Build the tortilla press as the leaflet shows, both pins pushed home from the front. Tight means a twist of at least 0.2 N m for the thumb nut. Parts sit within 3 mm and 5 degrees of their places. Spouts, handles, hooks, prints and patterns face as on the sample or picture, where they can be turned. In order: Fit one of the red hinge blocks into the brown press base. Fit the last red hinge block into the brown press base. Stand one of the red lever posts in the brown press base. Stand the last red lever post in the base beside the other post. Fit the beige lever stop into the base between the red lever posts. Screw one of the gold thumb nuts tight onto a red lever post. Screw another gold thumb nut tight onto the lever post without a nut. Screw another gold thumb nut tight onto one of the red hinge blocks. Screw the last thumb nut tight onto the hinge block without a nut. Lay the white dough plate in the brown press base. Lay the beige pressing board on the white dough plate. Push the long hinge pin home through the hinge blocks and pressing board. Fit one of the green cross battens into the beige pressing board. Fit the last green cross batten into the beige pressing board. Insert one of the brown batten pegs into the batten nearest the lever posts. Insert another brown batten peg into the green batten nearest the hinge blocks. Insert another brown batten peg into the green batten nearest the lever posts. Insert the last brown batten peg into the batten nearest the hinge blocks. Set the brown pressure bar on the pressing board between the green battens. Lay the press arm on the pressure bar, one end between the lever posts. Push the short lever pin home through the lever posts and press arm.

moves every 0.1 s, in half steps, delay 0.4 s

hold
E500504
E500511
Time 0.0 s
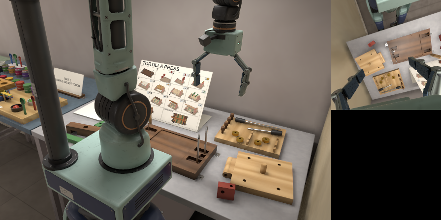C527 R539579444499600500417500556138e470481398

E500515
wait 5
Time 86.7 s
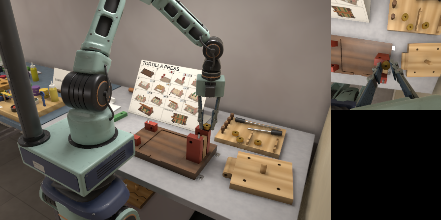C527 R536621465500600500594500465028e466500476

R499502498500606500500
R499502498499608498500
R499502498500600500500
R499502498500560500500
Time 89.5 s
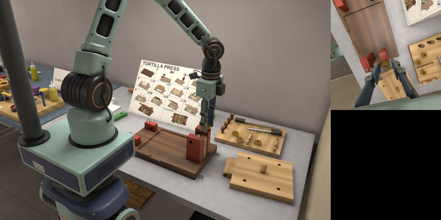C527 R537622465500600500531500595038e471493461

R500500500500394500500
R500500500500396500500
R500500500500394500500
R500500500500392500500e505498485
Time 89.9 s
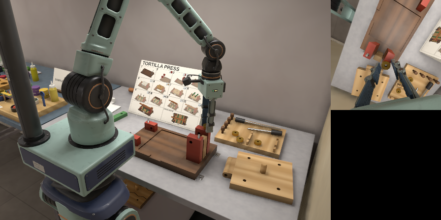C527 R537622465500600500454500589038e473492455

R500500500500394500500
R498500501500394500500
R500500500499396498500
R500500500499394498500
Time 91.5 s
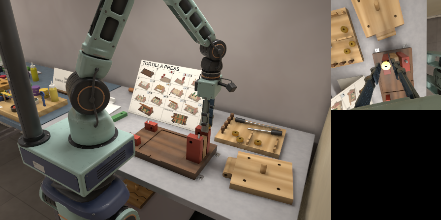C527 R536622465500600499453499412032e478490443

R500500500500606500500
R500500500502608499500
R500500500502608499500
R500500500502608499500
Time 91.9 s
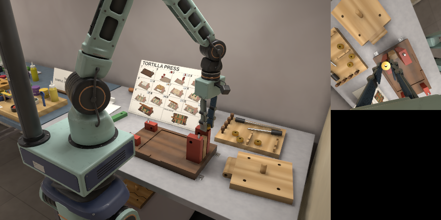C527 R536622465500600499410500457027e477490445

R501500502502606499500e491504527
R501500502502606499500
R501500502500606500500
R502500499500606500500
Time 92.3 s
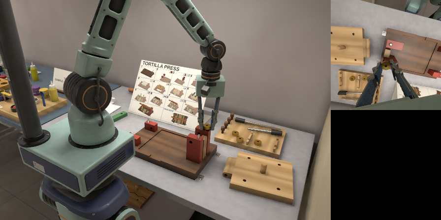C527 R536622465500600499404500528027e475491449

R502500499501608497500
R502500499501608497500
R502500499499606498500
R502500499500608500500
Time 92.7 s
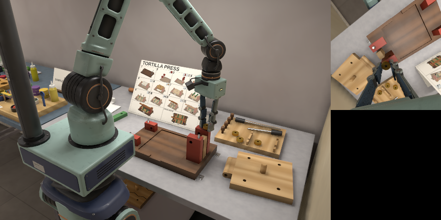C527 R536622465499600499454500589027e473492455

R502500499500606500500
R502500499499606498500e486512537
R502500499499608498500
R502500499501608497500
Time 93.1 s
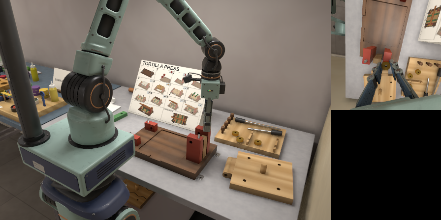C527 R536622465499600499533501594027e471493461

R502500499501606497500
R502500499499606498500
R501500497499608498500e484524546
R501500497501608497500
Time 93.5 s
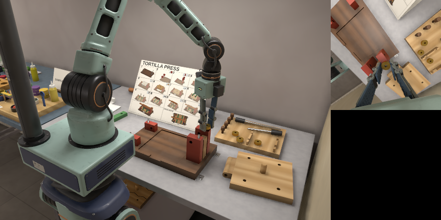C527 R536622465499600500591501541027e469496468

R501500497499608498500
R501500497499606498500
R499500498499606498500
R499500498499606498500
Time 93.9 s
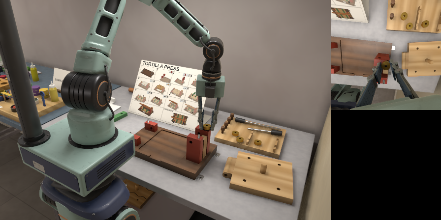C527 R536622465499600500592501462027e466501477

R499500498499606498500
R499500498499606498500e488544548
R499500498499598498500
R499500498499560498500
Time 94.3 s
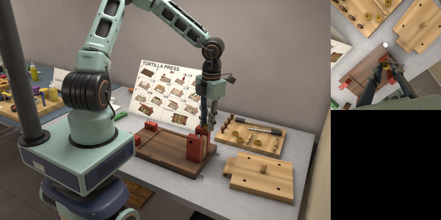C527 R537622465499600500525501403027e464508487

R500500500497520499500
hold
hold
R499500498498496501511
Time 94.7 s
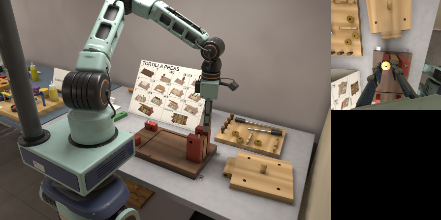C527 R537622465500600500470500405027e462515494

R499500498498486501500
R500500500499450498500
R501500502499412498500
R500500500498396501500
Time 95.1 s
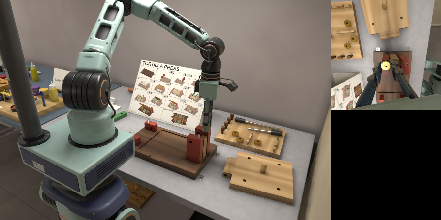C527 R536622465500600500471500404033e462515494

R500500500498396501500
R500500500500394500500
R500500500500392500500
R500500500500392500500
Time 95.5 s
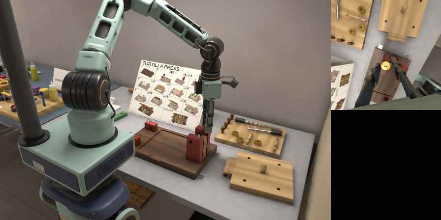C527 R537622465500600500524500403039e463509489

R500498500500392500500
R500498500500396500500e510478463
R500500500500394500500
R500500500498396501500
